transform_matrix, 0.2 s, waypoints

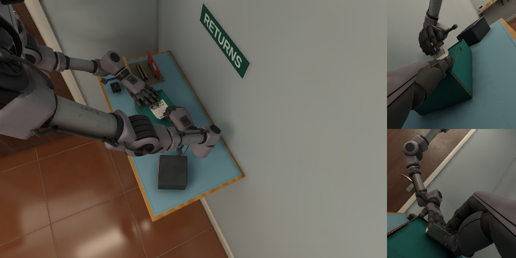R 424 -59 96, -13 76 -64, -14 63 76, 0, tips 15 39 124, 21 51 125, 5 50 125, -11 48 121, -28 48 109. L 362 100 13, 16 -31 -94, -43 83 -35, 32, tips 56 -104 74, 30 -145 95, 5 -156 99, -20 -147 95, -44 -122 85. Base. Camera 173 -527 912, 34 38 -86, 87 -47 14
right matrix: -0.982 -0.140 -0.125 0.424 -0.186 0.629 0.755 -0.059 -0.027 0.765 -0.643 0.096; gripper: 0.000; thumb: 0.015 0.039 0.124; index: 0.021 0.051 0.125; middle: 0.005 0.050 0.125; ring: -0.011 0.048 0.121; little: -0.028 0.048 0.109
left matrix: -0.886 -0.434 0.163 0.362 -0.463 0.830 -0.310 0.100 -0.001 -0.350 -0.937 0.013; gripper: 0.032; thumb: 0.056 -0.104 0.074; index: 0.030 -0.145 0.095; middle: 0.005 -0.156 0.099; ring: -0.020 -0.147 0.095; little: -0.044 -0.122 0.085
base: 0.000 0.000 0.000

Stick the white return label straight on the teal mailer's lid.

right matrix: -0.982 -0.138 -0.126 0.424 -0.185 0.631 0.754 -0.059 -0.024 0.764 -0.645 0.096; thumb: 0.015 0.046 0.121; index: 0.021 0.046 0.123; middle: 0.005 0.046 0.123
left matrix: -0.887 -0.437 0.148 0.363 -0.461 0.838 -0.293 0.087 0.003 -0.328 -0.945 0.008; gripper: 0.028; thumb: 0.056 -0.104 0.075; index: 0.030 -0.143 0.098; middle: 0.005 -0.151 0.105; ring: -0.020 -0.144 0.098; little: -0.044 -0.121 0.086
